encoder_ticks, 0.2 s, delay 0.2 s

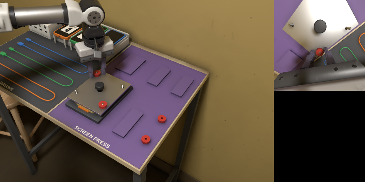R joints -57 98 93 99 83 86 83, 756 75 901, 0 1 -100, -83 56 0, 33. Torso joints 621. Base. Camera 217 -361 1471, 64 33 -69, 48 -87 3
1394,3160,3109,3174,2998,3026,2991,33,621,0,0,2048

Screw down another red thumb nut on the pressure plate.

1393,3177,3124,3176,2983,3006,2341,33,621,0,0,2048
